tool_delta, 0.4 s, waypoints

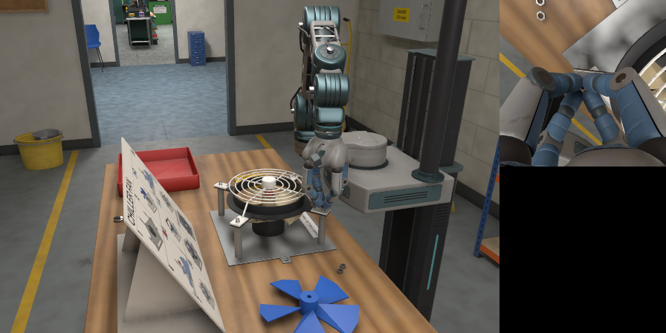R 172 469 930, 0 100 0, -37 0 93, 6, tips 0 -13 158, 13 0 158, 0 13 158, -13 0 158. Base. Camera 597, 0 38 92, 100 1 0

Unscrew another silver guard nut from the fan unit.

R499500511500500485498t500501499i500500499m500499499r501500499 B500500500
